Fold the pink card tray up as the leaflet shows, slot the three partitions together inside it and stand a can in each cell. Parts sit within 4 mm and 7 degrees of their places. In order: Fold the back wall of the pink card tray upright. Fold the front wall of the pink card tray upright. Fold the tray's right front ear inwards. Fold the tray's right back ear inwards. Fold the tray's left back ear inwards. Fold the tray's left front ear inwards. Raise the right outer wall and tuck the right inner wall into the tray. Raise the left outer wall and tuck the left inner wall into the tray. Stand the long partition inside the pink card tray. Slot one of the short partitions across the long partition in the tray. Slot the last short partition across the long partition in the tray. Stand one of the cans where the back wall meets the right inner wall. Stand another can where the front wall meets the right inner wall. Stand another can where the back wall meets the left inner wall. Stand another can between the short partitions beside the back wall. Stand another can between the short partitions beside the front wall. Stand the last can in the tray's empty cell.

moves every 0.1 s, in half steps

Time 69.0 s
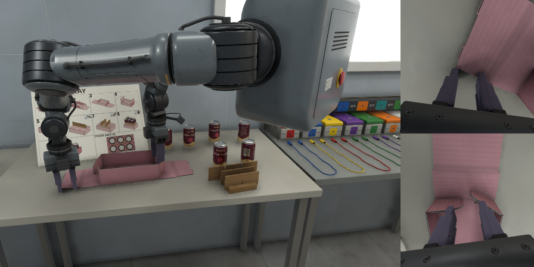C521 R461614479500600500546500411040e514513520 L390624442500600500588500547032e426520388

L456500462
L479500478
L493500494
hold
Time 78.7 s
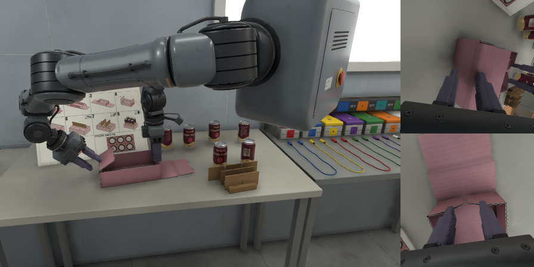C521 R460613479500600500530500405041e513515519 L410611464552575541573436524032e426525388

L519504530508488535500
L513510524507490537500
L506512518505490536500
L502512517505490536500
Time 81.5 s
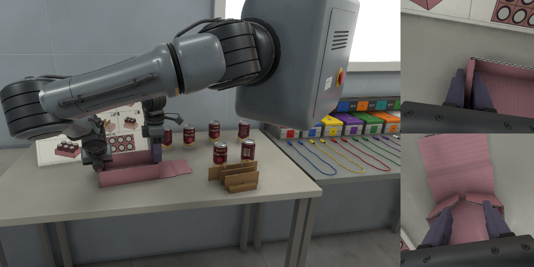C521 R460613479500600500530500405053e514515519 L408622475480578559595501531015e428534366

L508516502
L510506502506504501493
L510504502506504501493
L510506502506506501493
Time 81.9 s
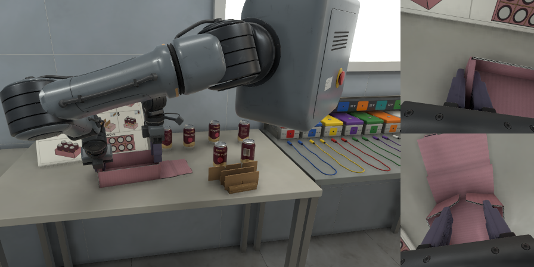C521 R460613479500600500530500405053e514515519 L408622475480579558595501531013e428534366

L510510502506504501493
L508516502506504501494
L508522502
L508526502508502502519
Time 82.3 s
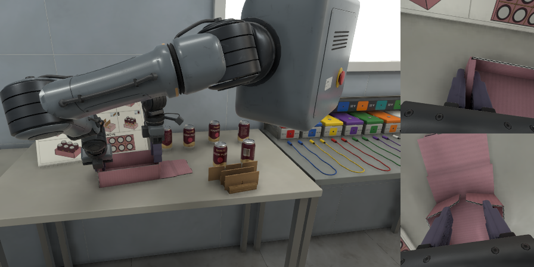C521 R460613479500600500530500405053e514515519 L408622475480579558595501531012e428534366

hold
L508524502
hold
L510520502
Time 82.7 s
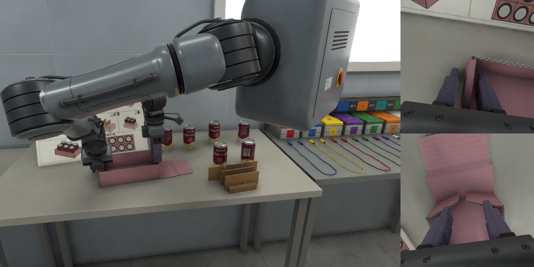C521 R460613479500600500530500405053e514515519 L408622475481579558595501530031e428534367

L508512502
L508502502
L508490502
L506482501
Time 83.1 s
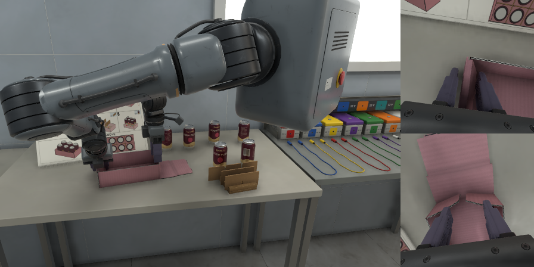C521 R460613479500600500530500405053e514515519 L409621475481578560595501530032e428534366

L504488501
L500494500
hold
hold
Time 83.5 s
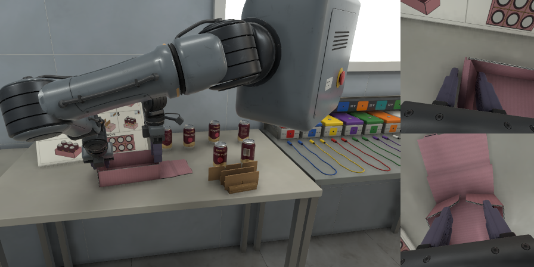C521 R460613479500600500530500405053e514515519 L409619475481577561595500530032e428534364

hold
hold
hold
L498500501
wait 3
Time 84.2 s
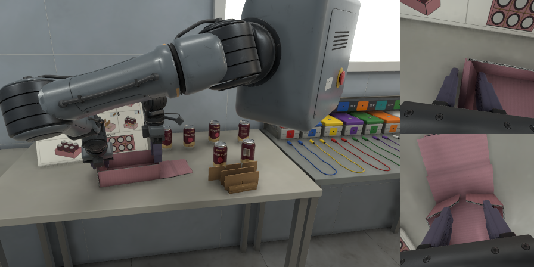C521 R460613479500600500530500405053e514515519 L409619476481577561595500530032e428534364

L496506501
L493512502500500500468
L496510501
hold
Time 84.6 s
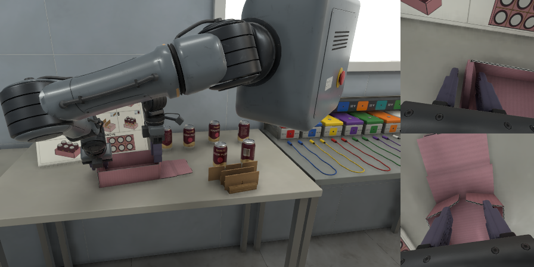C521 R460613479500600500530500405053e514515519 L408620476481577561595500530027e428534365

hold
hold
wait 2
L500506500
L500512500
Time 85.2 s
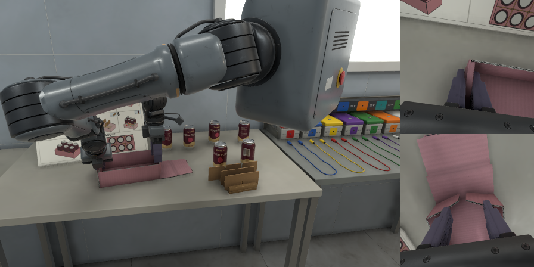C521 R460613479500600500530500405053e514515519 L408621476480577561595501530012e428534365

L500518500
L500524500
L500530500
L500534498
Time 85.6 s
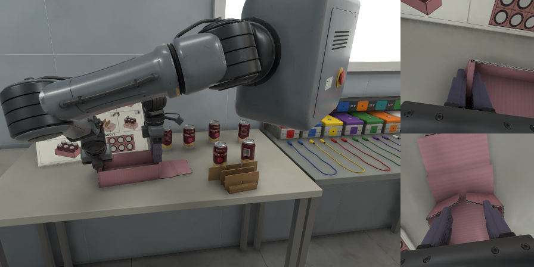C521 R460613479500600500530500405053e514515519 L408621476480577561595501530012e428535365

hold
hold
hold
L500524498
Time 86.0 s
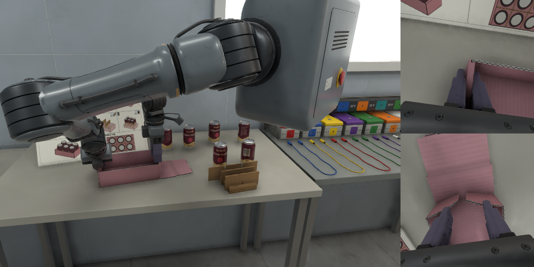C521 R460613479500600500530500405053e514515519 L408621476480576561595501530012e428535365

L502514499
L500508498
L500502498
hold
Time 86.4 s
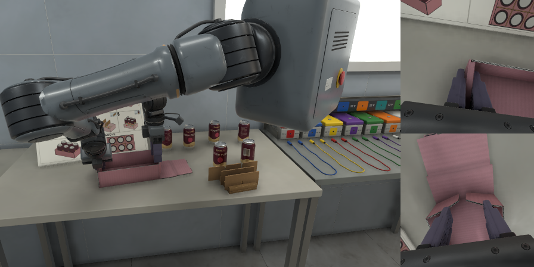C521 R460613479500600500530500405053e514515519 L408621476480577561595500530012e428535365

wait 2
L500510498
L500518498
L500526498
L502532499500500500510
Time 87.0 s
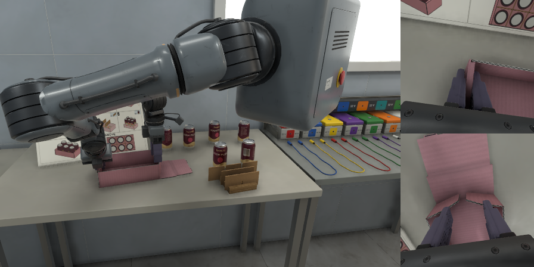C521 R460613479500600500530500405053e514515519 L408621476480577561595501530012e428535365

hold
hold
hold
hold
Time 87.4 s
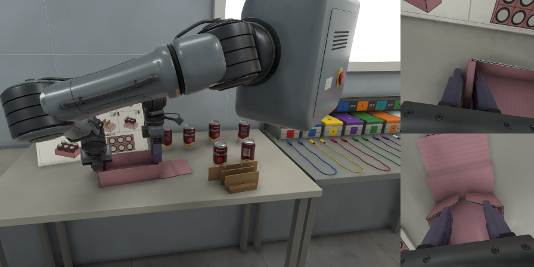C521 R460613479500600500530500405053e514515519 L408622476481578560595501530022e428535366

L502524500502500500490
hold
hold
hold
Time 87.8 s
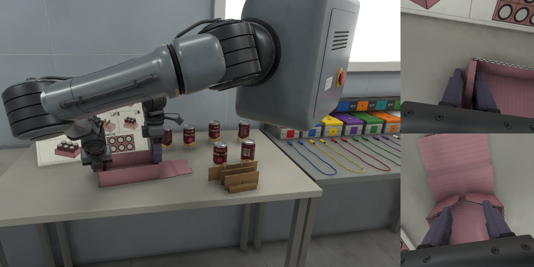C521 R460613479500600500530500405053e514515519 L408622475481579558595501531022e428535367

hold
hold
L500524502
L500528502507500504516
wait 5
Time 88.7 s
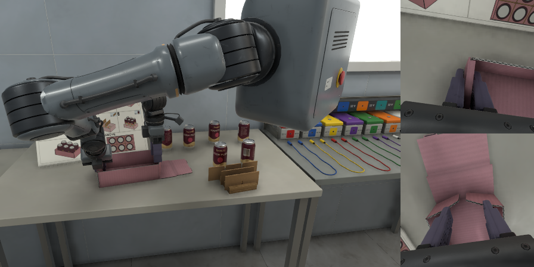C521 R460613479500600500530500405053e514515519 L408623476482579558596500529015e428535367

hold
hold
L501524502
L501516502
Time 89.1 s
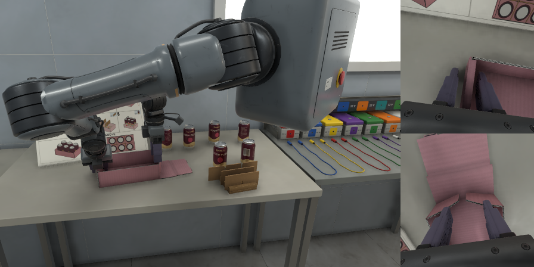C521 R460613479500600500530500405053e514515519 L408623475481580557595501530031e428535368

L501506502
L501498502
L501492502
L501488502
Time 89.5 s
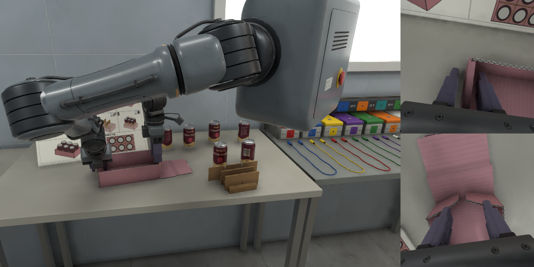C521 R460613479500600500530500405053e514515519 L408621476481579559595501530032e428535366

L501484502
L500488502
hold
hold
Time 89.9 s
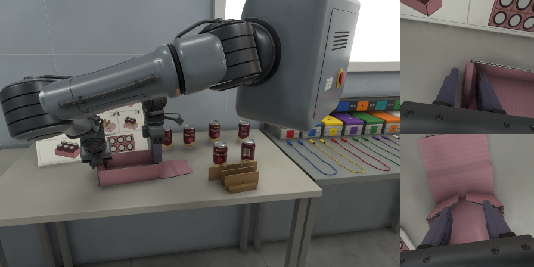C521 R460613479500600500530500405053e514515519 L408619476481577561596500530032e428534365

hold
L500508500
L500516500
L500520498
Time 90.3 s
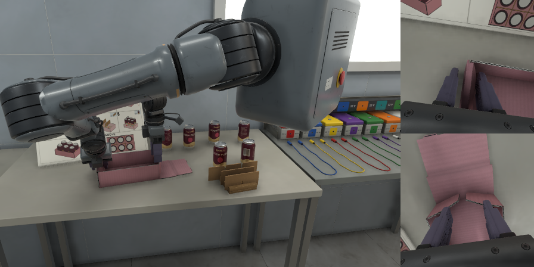C521 R460613479500600500530500405053e514515519 L408621476481577561596500529032e428535365

L500520498
L500526498
L500530498502500500500
hold
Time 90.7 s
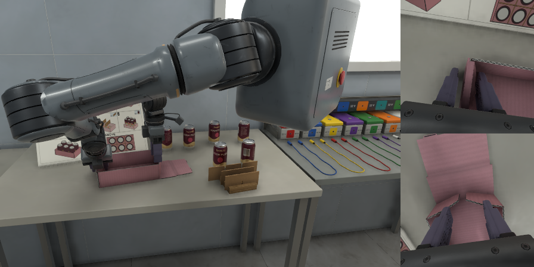C521 R460613479500600500530500405053e514515519 L408622476481578560595500530032e428535366

L500524500
L500524500
hold
L500520500
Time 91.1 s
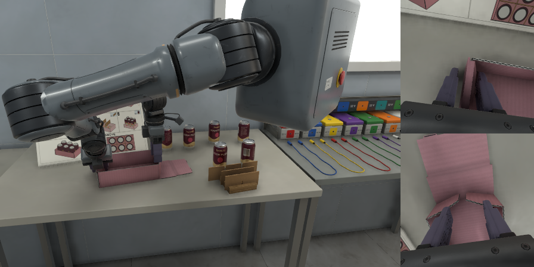C521 R460613479500600500530500405053e514515519 L408623476481579559595500530032e428535367

L500512500
L500500500
L500490502512500503500
L500484502516500504500
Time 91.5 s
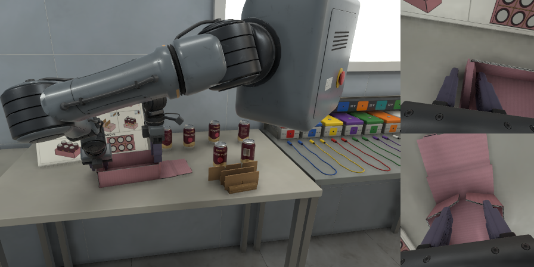C521 R460613479500600500530500405053e514515519 L408621476481577561595500530032e428535366

L500482502519500507500
L500482502521500507500
L500488500515500506500
hold
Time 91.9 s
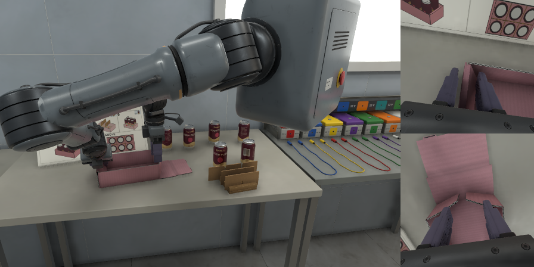C521 R460613479500600500530500405053e514515519 L408618476478569569595501530032e430536360

hold
L500502500500500500468
hold
hold
hold
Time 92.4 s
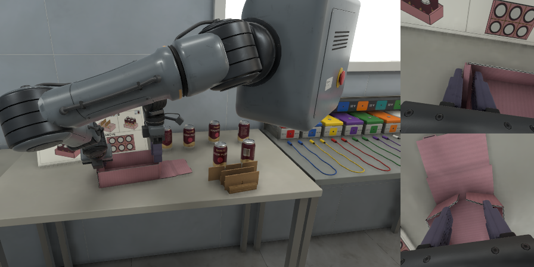C521 R460613479500600500530499405053e514515519 L408618476477569569595501531014e430536360

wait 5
L502508500
L502516500
L502524500
L504530501500502500510
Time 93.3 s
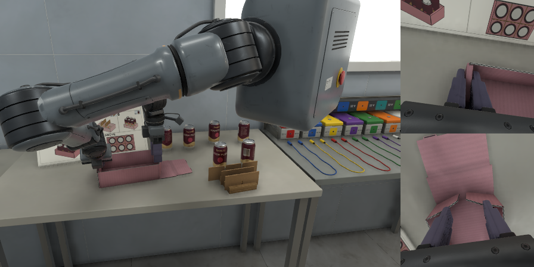C521 R460613479500600500530500405053e514515519 L408618476477569569595501530012e430536360

L504532501500502500506
L504532499
hold
L504530499500500498500
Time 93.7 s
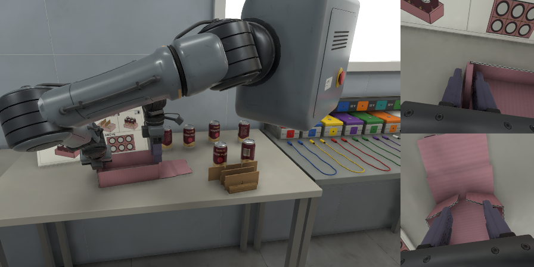C521 R460613479500600499530499405053e514515519 L407619476478570568595501530022e430537361

hold
hold
L503522503
L503524503
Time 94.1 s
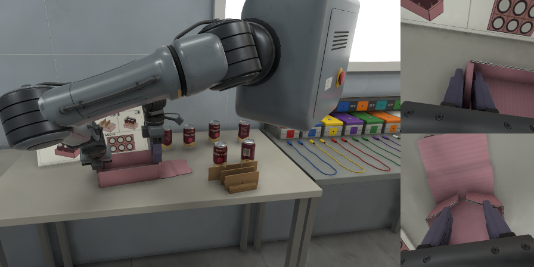C521 R460613479500600500530500405053e514515519 L408620476479571567595500530018e429537361

L503524503
hold
hold
L503524503510500502514
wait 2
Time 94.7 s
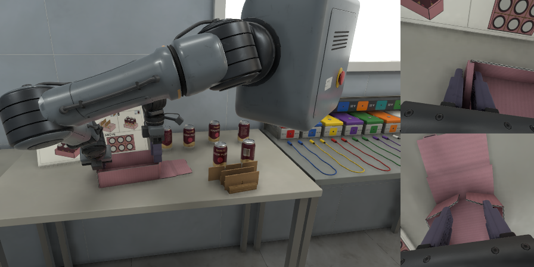C521 R460613479500600500530500405053e514515519 L408620476479572566595500530018e429537362

L503522503
hold
hold
hold
hold
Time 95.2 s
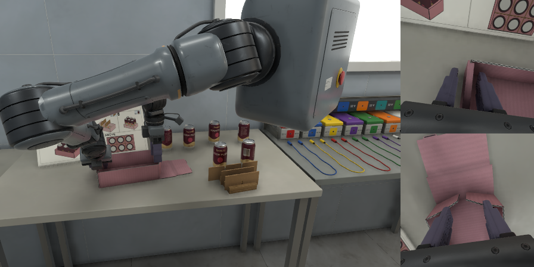C521 R460613479500600500530500405053e514515519 L408620476479572566595500530032e429537362

L501522502508500508500
L500522502506500516500
L500522502503502521500e503512503
L498522501502502525500e503512505
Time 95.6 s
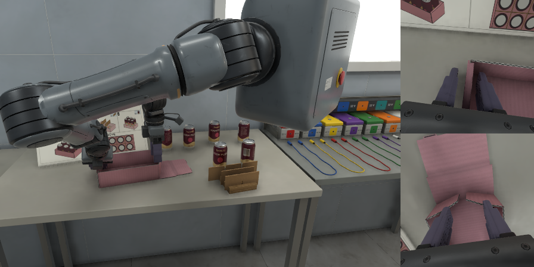C521 R460613479500600500530500405053e514515519 L407620476473572564595510529032e429536362

L498520501504500524500
L500520502505500522500
L500522500506500516500
L502524500508500508500
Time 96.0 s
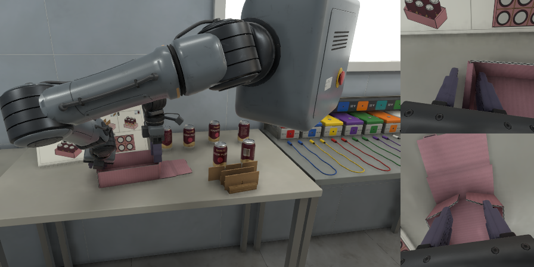C521 R460613479500600500530500405053e514515519 L406619475463570562593524528033e429536363

hold
hold
L503516503509502506500
L503508503508502508500
L501506502508500510500
